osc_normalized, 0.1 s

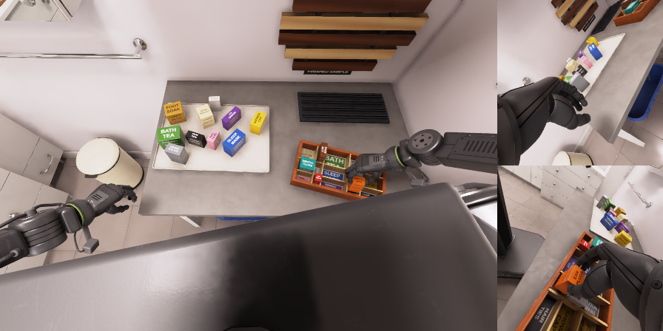R 267 -392 98, -18 -1 -98, 45 89 -9, 30, tips 13 17 104, 20 60 106, 6 59 105, -8 35 47, -18 35 42. L 323 283 141, 8 -6 -99, -78 61 -10, 12, tips 13 -26 105, 20 -52 105, 6 -51 105, -9 -34 56, -18 -33 50. Base. Head -12 66. Camera 110 -12 729, 40 -8 -91, -20 -98 0

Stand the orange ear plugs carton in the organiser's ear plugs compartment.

[-0.014, 0.000, -0.026, 0.005, -0.045, 0.013, 0.62, 0.000, 0.000, 0.000, 0.000, 0.000, 0.000, 0.000, 0.000, 0.000, 0.000, 0.000, 0.000, 0.000, 0.000, 0.000, 0.000, 0.000, 0.000, 0.000, 0.000, 0.000, 0.70, 0.000, 0.000, 0.000, 0.000, 0.000, 0.000, 0.000, 0.000, 0.000, 0.000, 0.000, 0.000, 0.000, 0.000, 0.000, 0.000, 0.000, 0.000, 0.000, 0.000]
